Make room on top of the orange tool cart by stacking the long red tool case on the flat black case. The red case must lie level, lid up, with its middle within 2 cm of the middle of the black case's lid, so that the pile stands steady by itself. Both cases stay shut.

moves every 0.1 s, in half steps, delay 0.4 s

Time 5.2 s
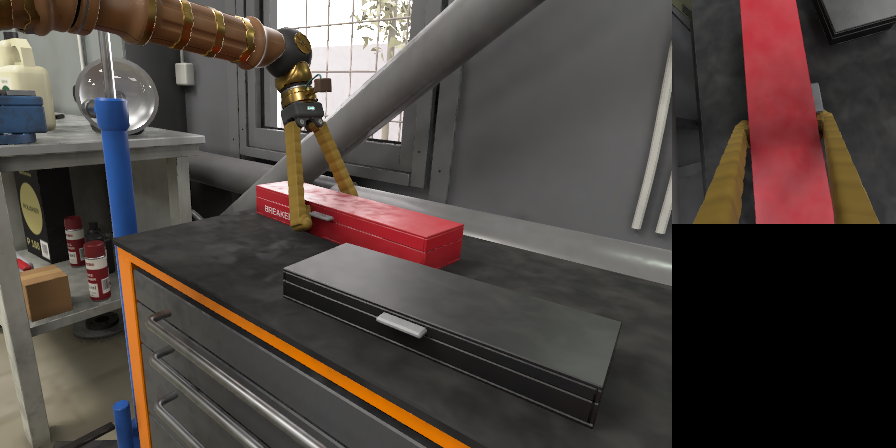C517 R500554445529591470428500431112

hold
hold
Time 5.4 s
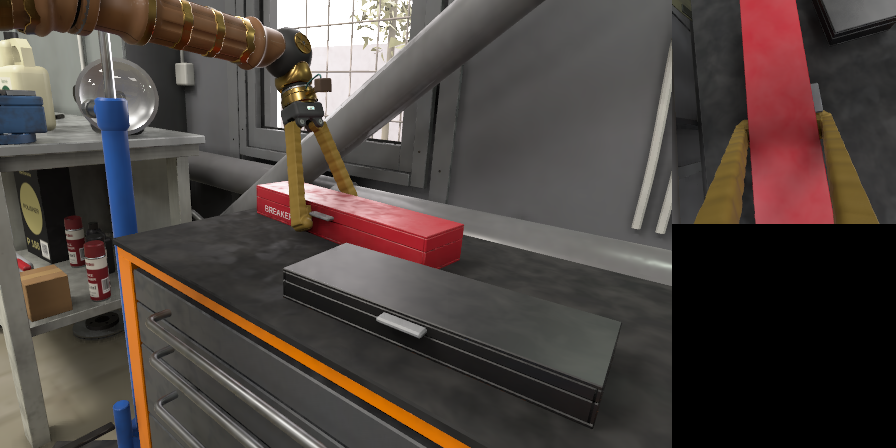C517 R500554445529591470428500431111

R500492500
R501484499
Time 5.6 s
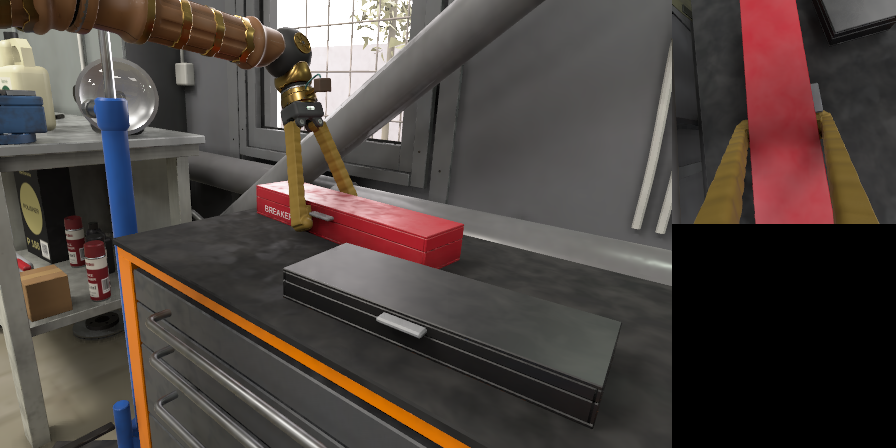C517 R500554445529591470428500431111

R500466497
R499450493
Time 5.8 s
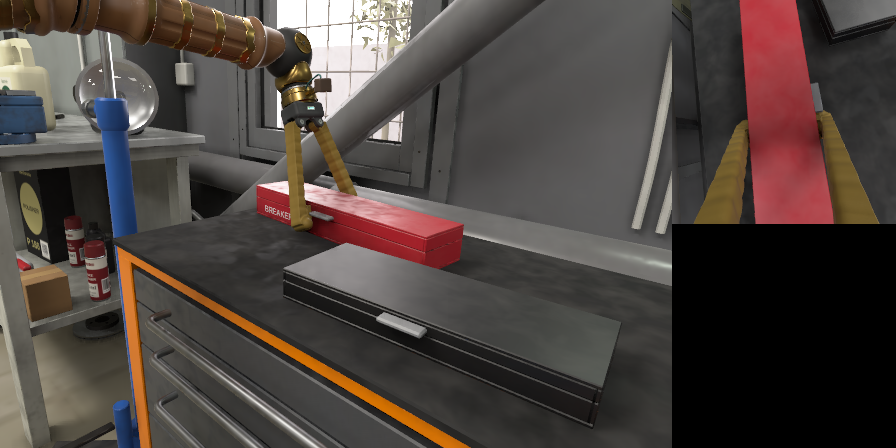C517 R500554445528591470428500431111

R500436486
R504434476
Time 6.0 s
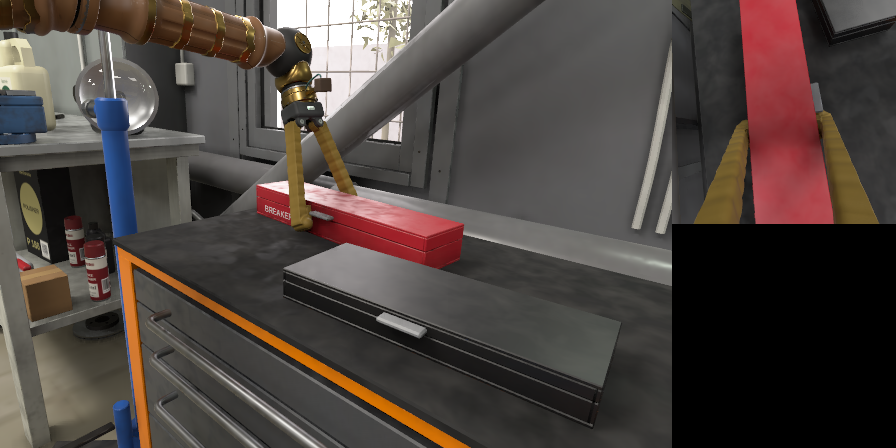C517 R500554445528591470428500431110

R506446469
R507462467
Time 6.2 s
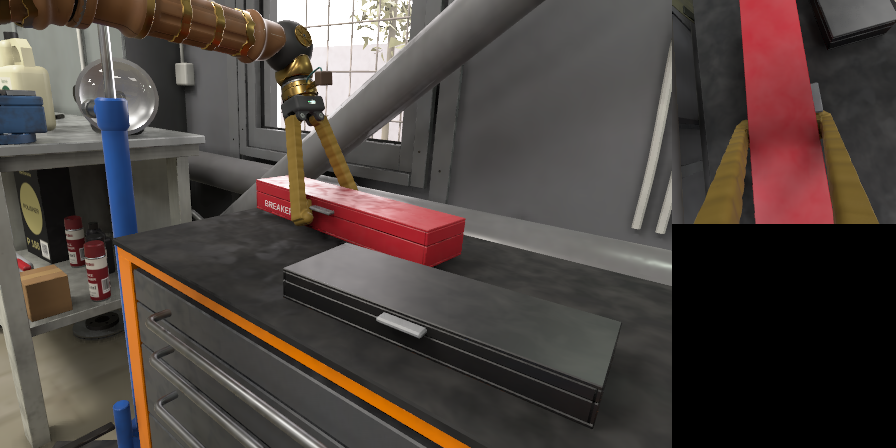C517 R500550444528591470428500431110

R506476475497500497500
R501484484
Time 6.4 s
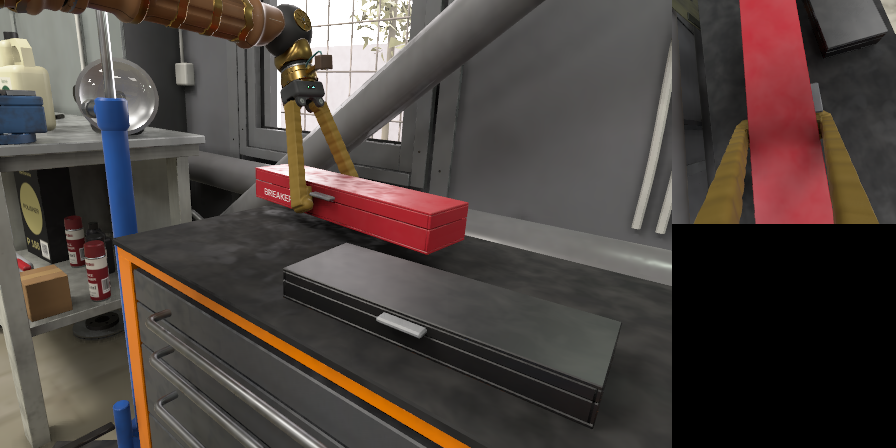C517 R500543442529591471428500431110

R500490494
hold
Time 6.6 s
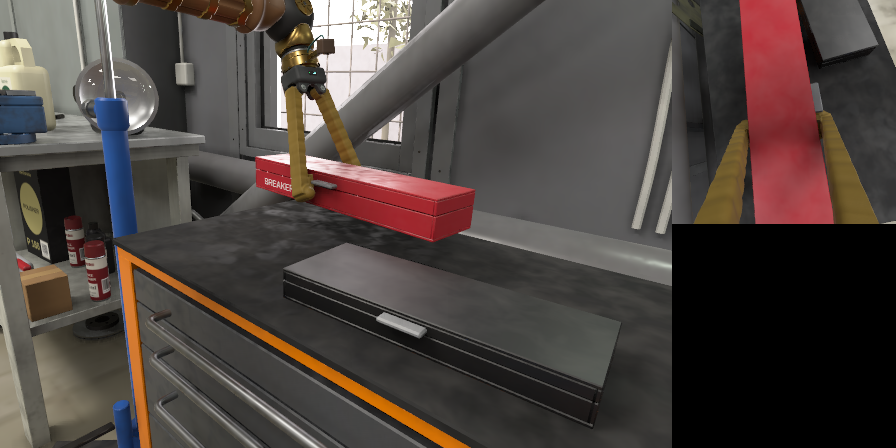C517 R501538439528591471428500431110

hold
hold
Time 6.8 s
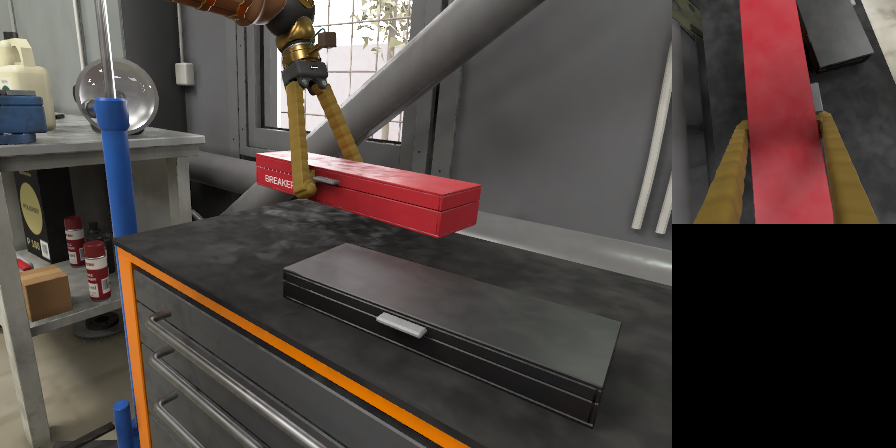C517 R502536436529591470428500431110

R501496493
R504496484
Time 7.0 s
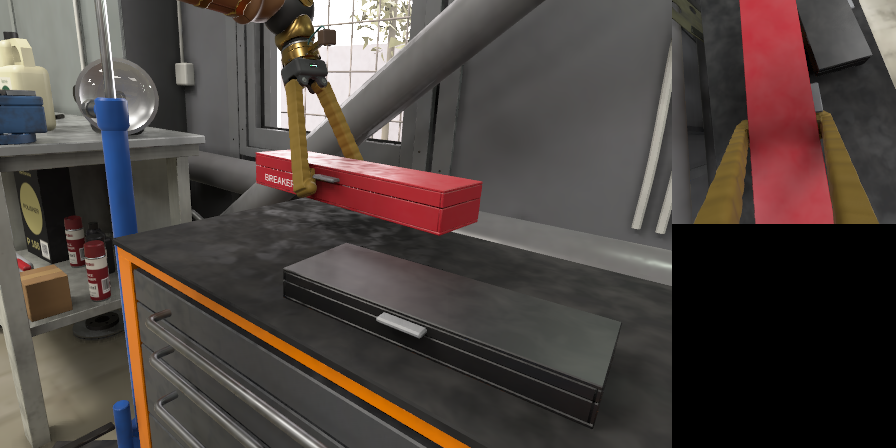C517 R502536436529591470428500431110

R507494470
R511494458
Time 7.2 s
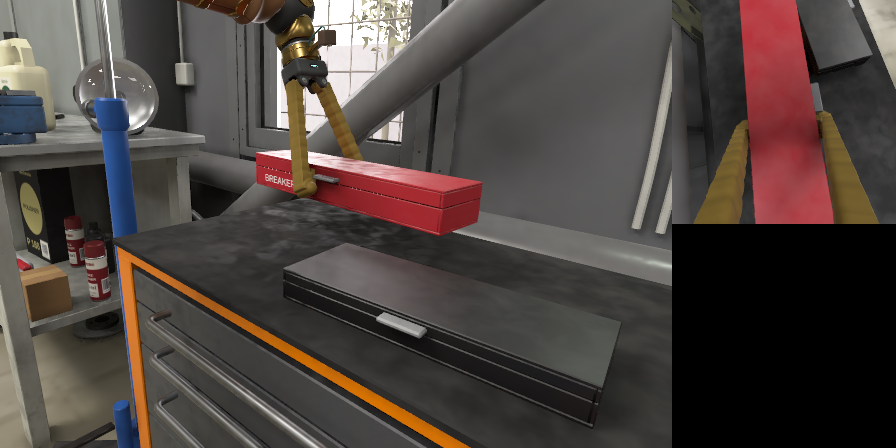C517 R502536436529591470428500431110

R517494441500498500500
R520496427500496500500
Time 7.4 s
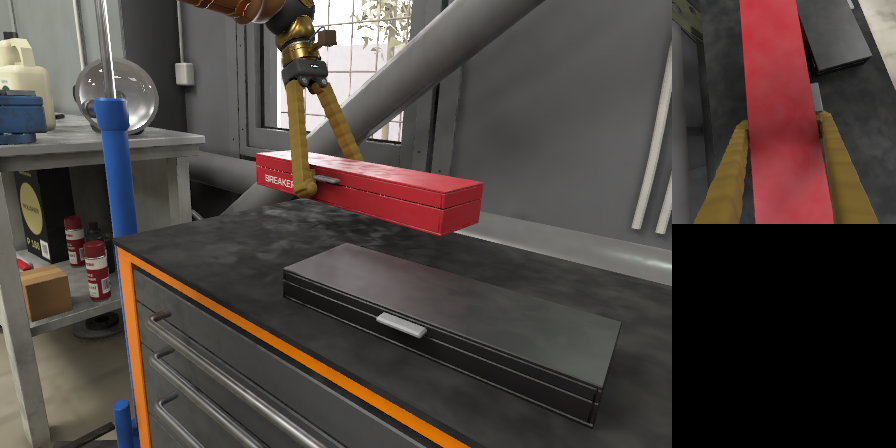C517 R502536434529591470428500431110

R523492415499496499500
R524492408499494499500
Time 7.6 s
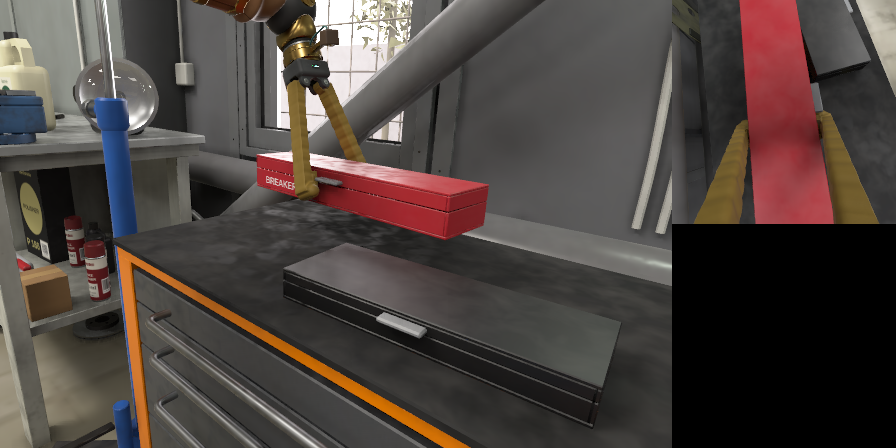C517 R503536431529591470428500430110

R526494407499494499500
R526492407499494499500
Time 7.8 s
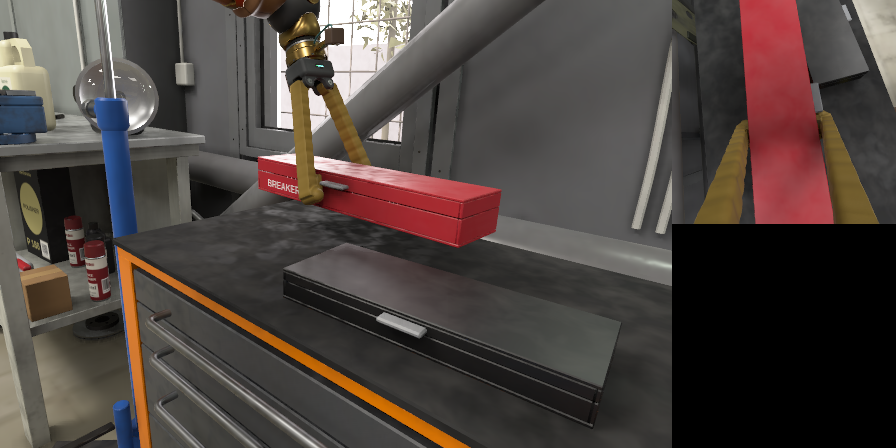C517 R506536423529591470429500429110

R526494407499494499500
R526492407499494499500
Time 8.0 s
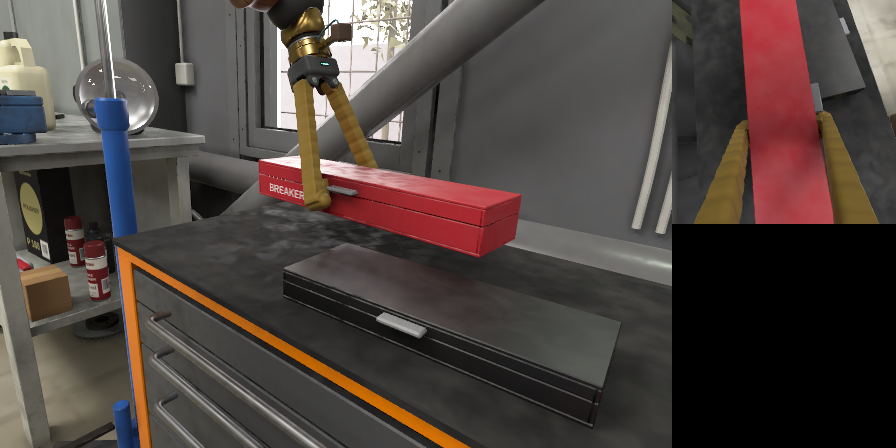C517 R508536414530591471431500428110

R526494407497494500500
R527496405497496500500
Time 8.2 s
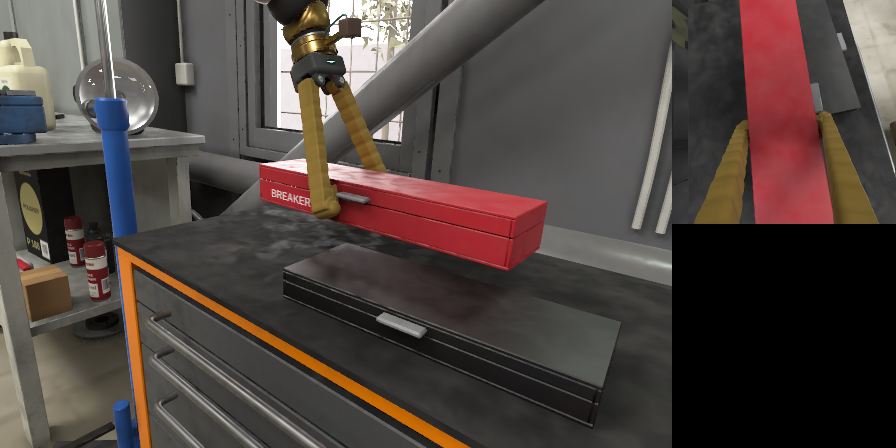C517 R511536403531591472433500426110

R524498411499498499500
R523504418
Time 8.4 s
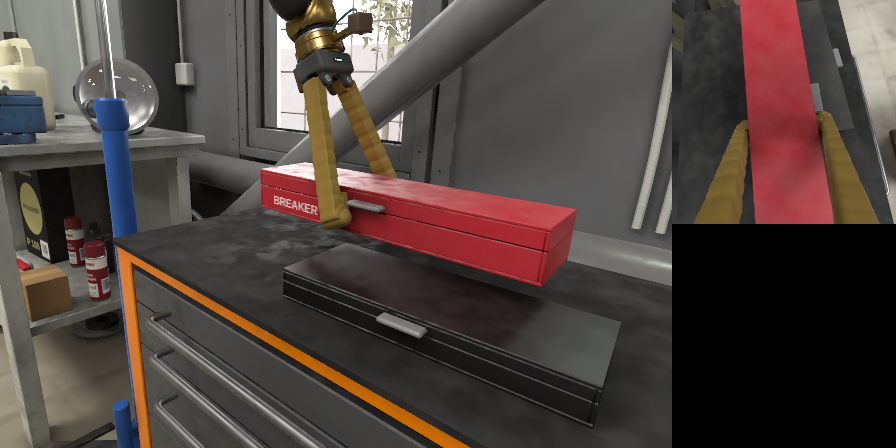C517 R514536393532591473435501424110

R519510434
R511520452
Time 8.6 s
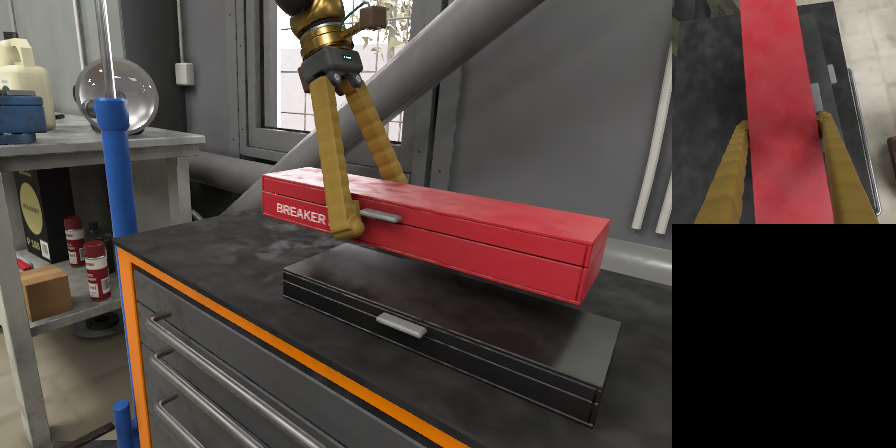C517 R517536383533591474438500422110

R507522473
R503520489
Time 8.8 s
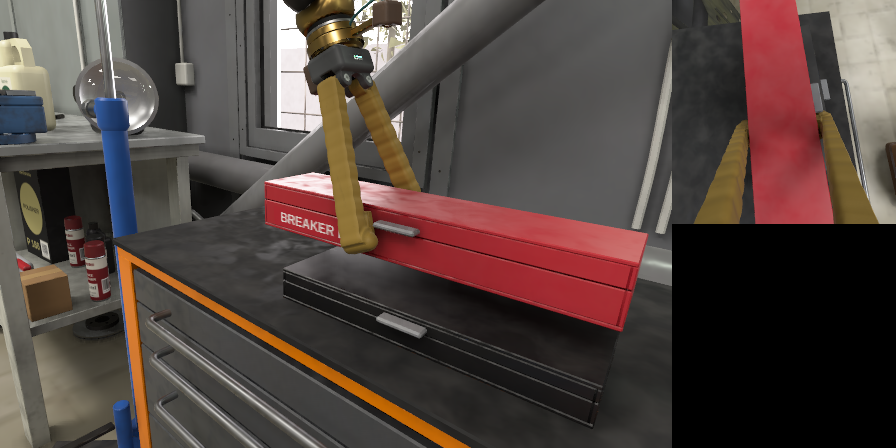C517 R520537373533591475438500421110

R499514499
R499510501
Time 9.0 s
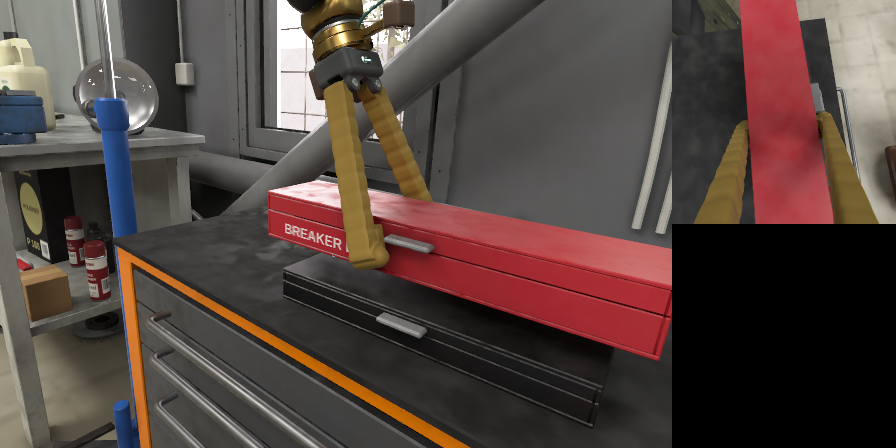C517 R522539366533591475438500422110

hold
hold
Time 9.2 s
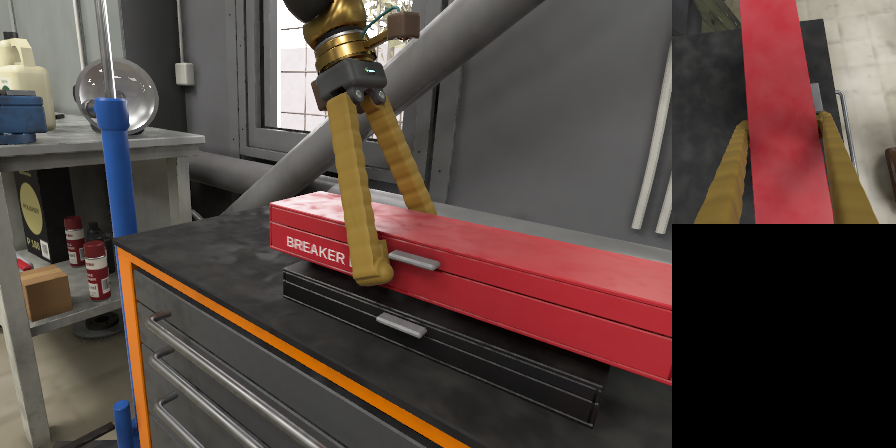C517 R522542363533591474438500422110

R500498500
hold
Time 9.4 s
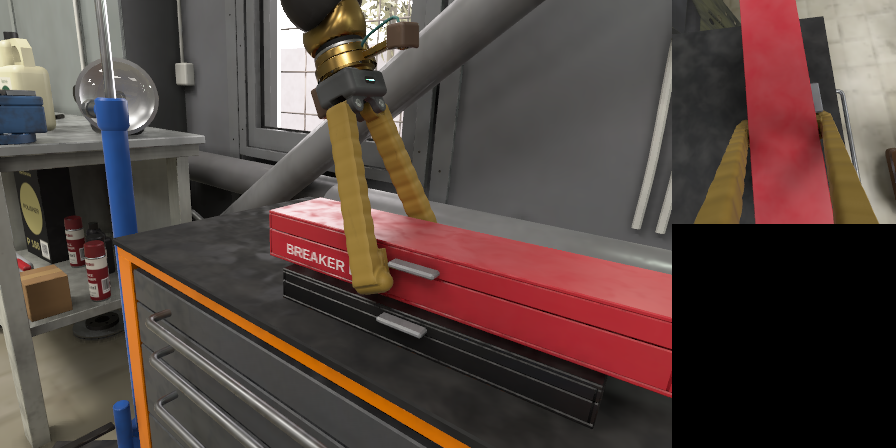C517 R522543363533591474438500422110

hold
R500500500500498500529
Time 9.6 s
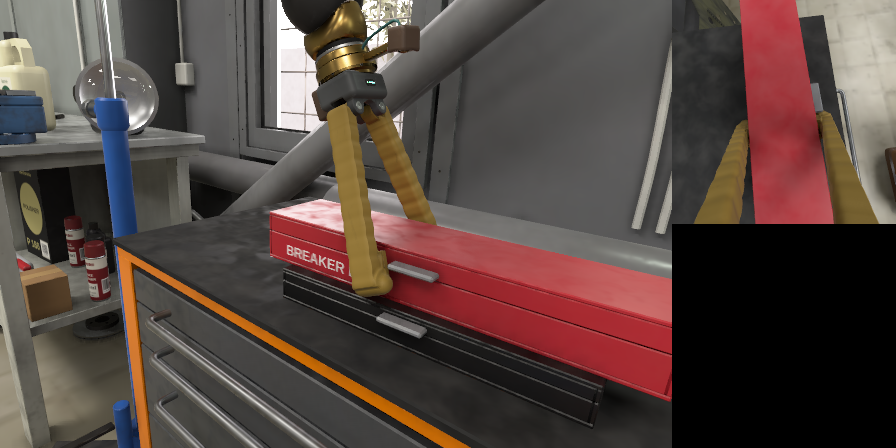C517 R522544363532591474438500422110

hold
hold
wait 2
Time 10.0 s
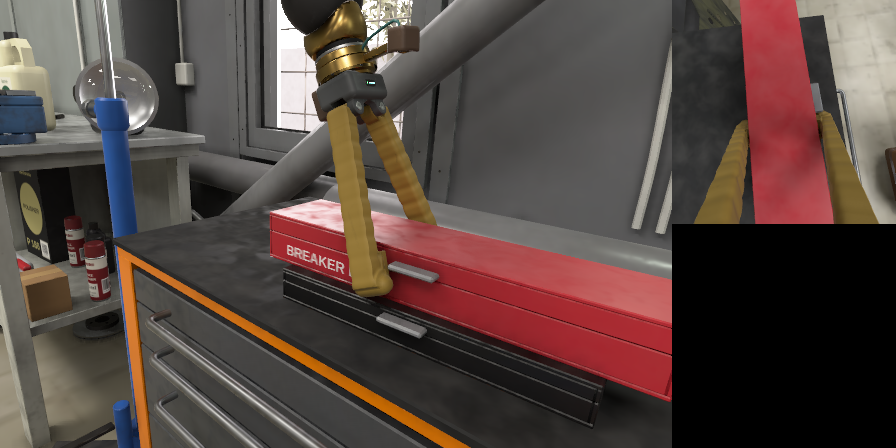C517 R522544363533591474438500422110

hold
hold
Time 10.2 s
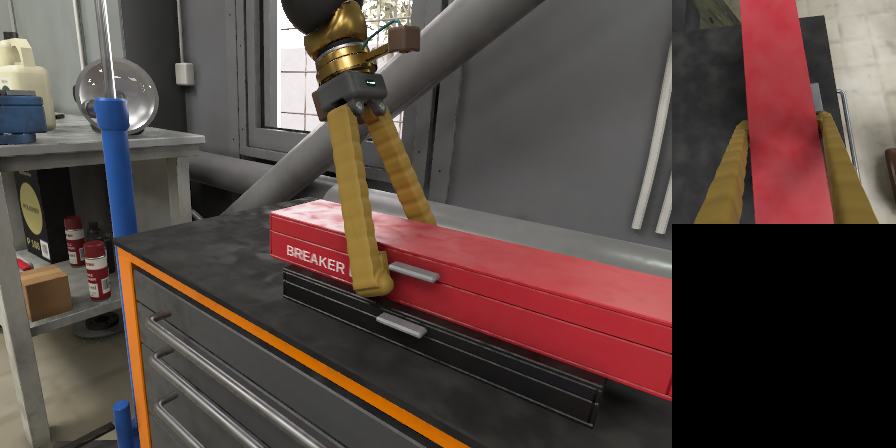C517 R522544363533591474438500422110

hold
R499498501
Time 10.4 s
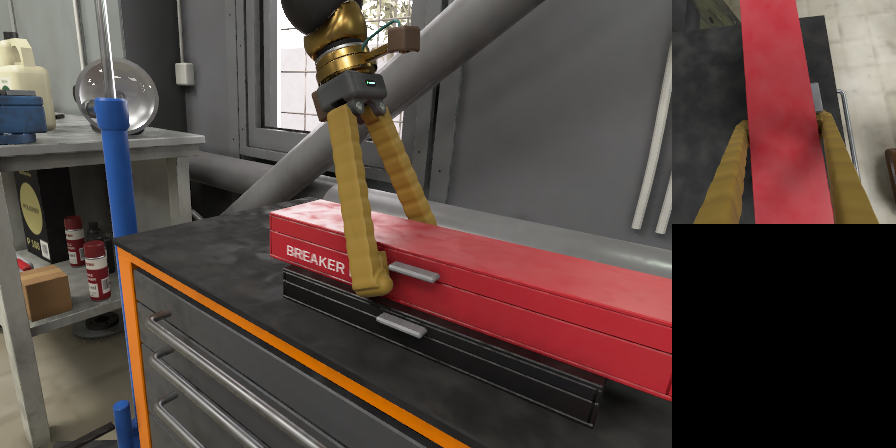C517 R522544363533591474438500421115

R497492503
R493482504
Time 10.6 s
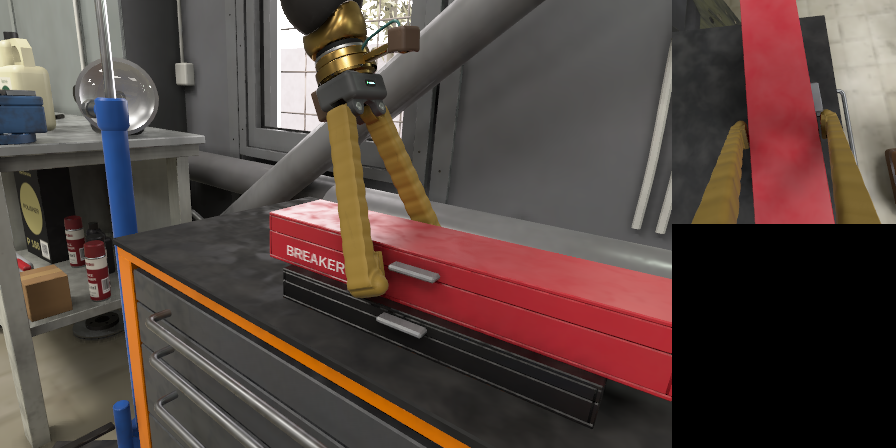C517 R522544363533591474438500421132

R489464508
R484446513
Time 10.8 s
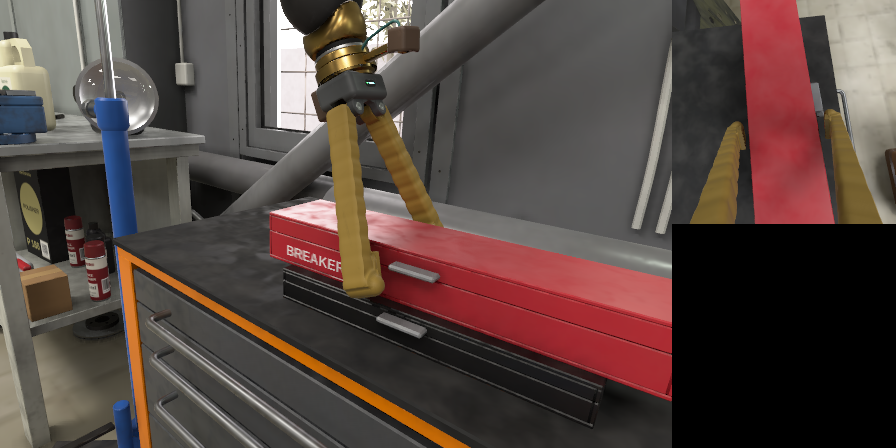C517 R522544363533591474438500421140

R479426515503502497500
R474410514507502496500
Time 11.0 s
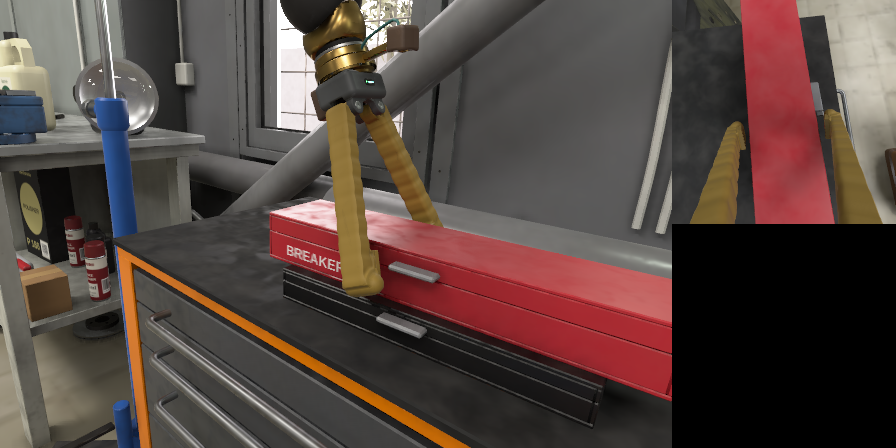C517 R522543364533591474438500421140

R470404513511500492500
R466408508514500489500
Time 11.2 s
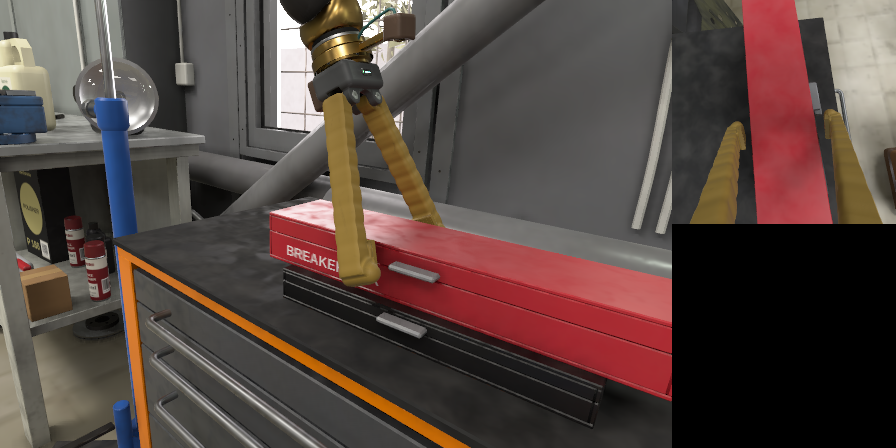C517 R521540365533591474438500421140

R467422504513500490500
R472440500510500493500
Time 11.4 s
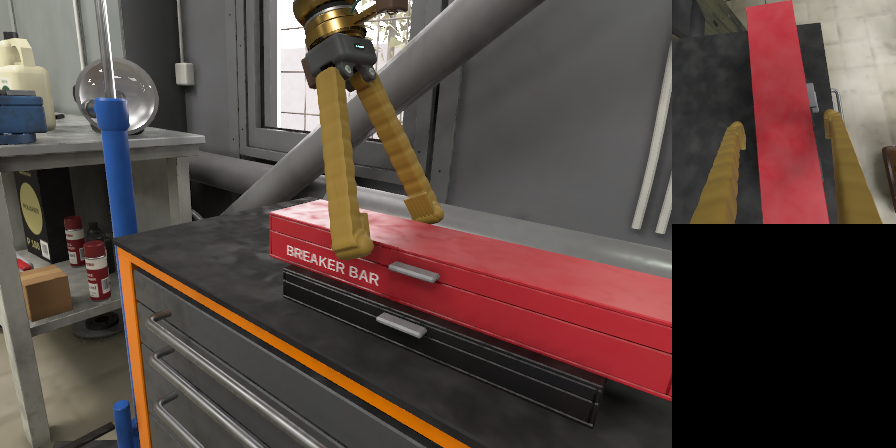C517 R519532366534591475438501422140

R479460499506500497500
R487476499
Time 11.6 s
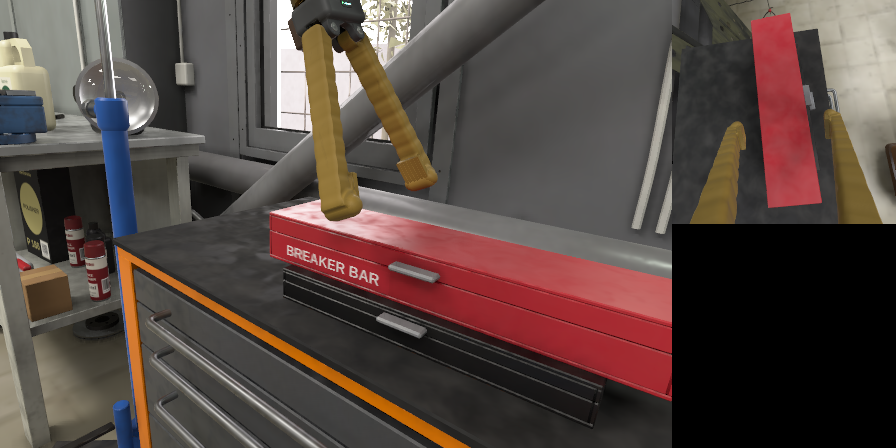C517 R516522368536591478438506422140

R493490499
hold
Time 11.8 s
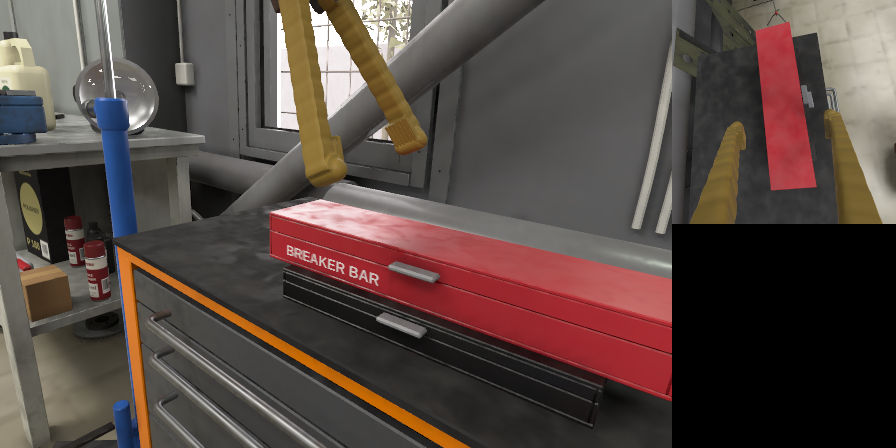C517 R512513368540590483438513422140

R500500500
hold
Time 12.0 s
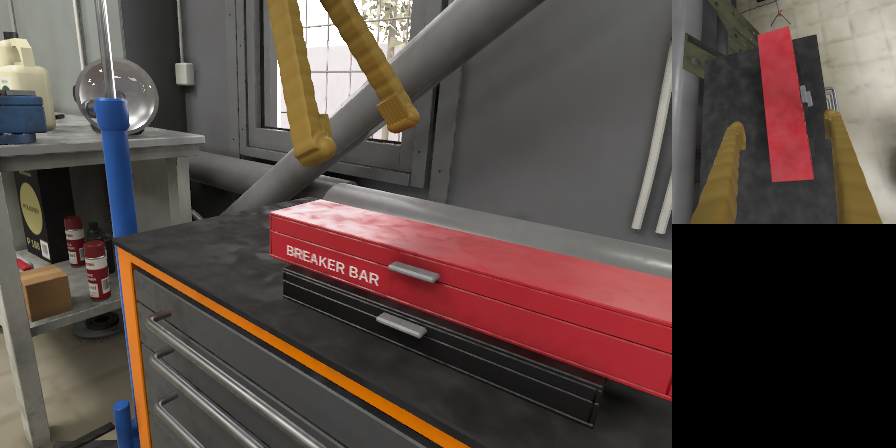C517 R509508368542590485439516423140

hold
hold
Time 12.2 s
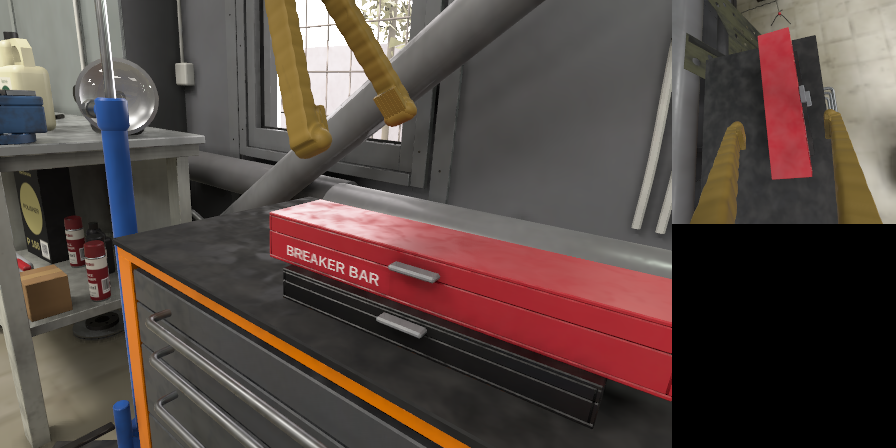C517 R509507368542590485439516423140

hold
hold
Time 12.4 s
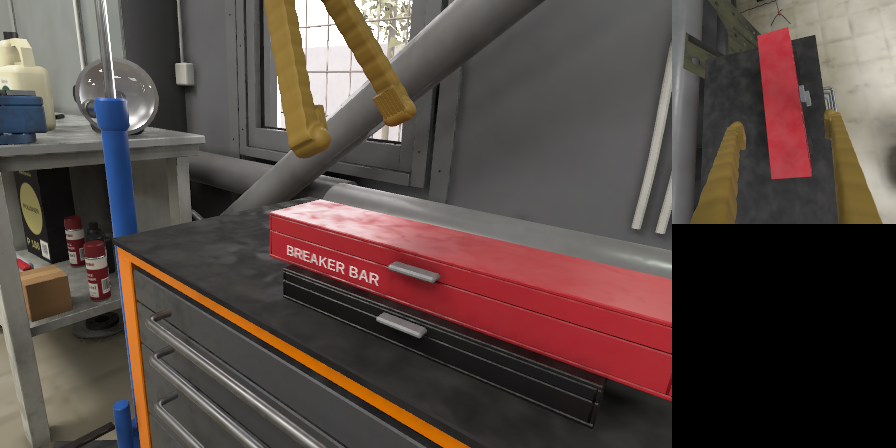C517 R509507368542590485439516423140

hold
hold
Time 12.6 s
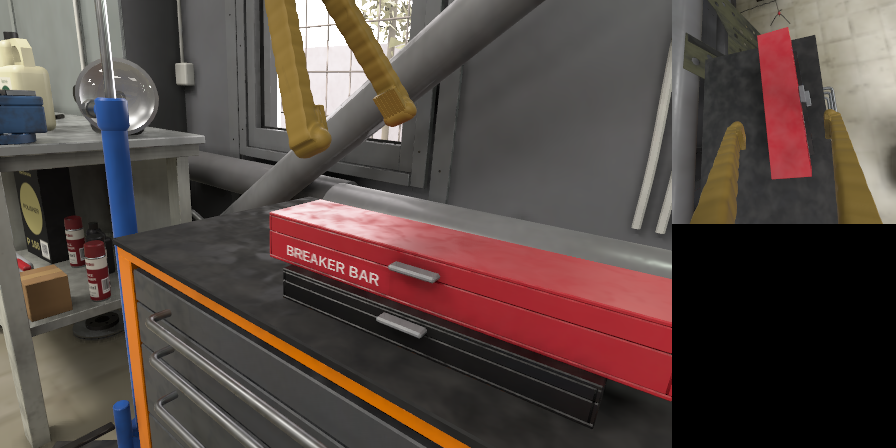C517 R509507368541590485439515423140

hold
hold
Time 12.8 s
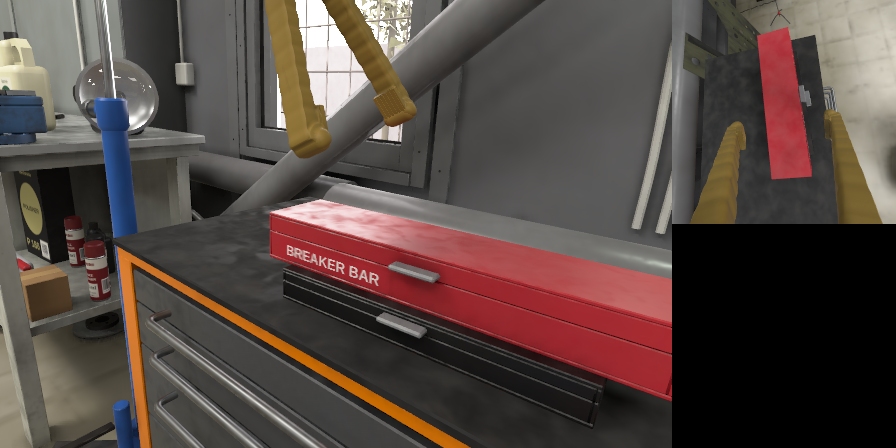C517 R509507368541590485438515423140

hold
hold
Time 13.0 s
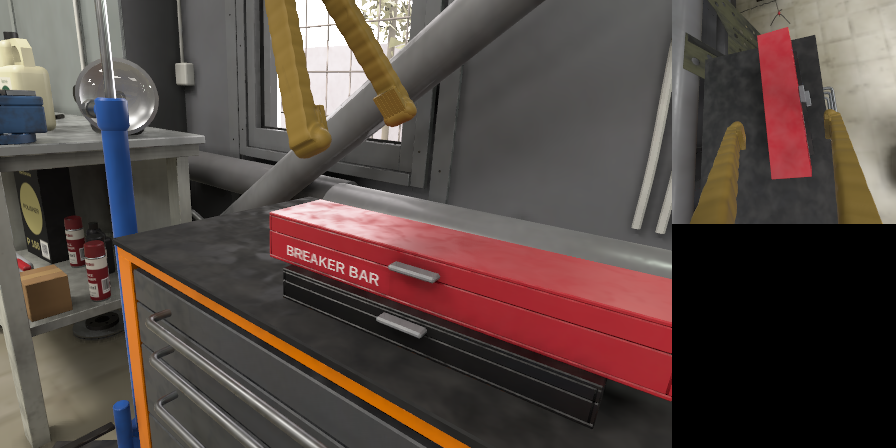C517 R509507368541590485438515423140

hold
hold
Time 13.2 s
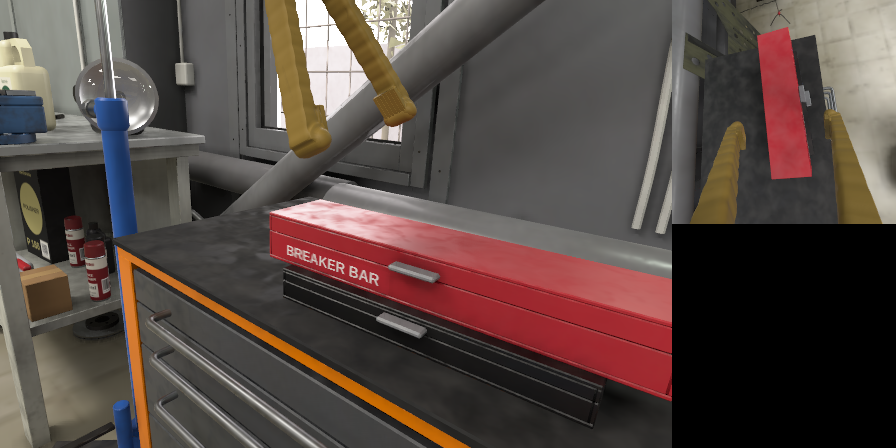C517 R509507368541590485438515423140

done
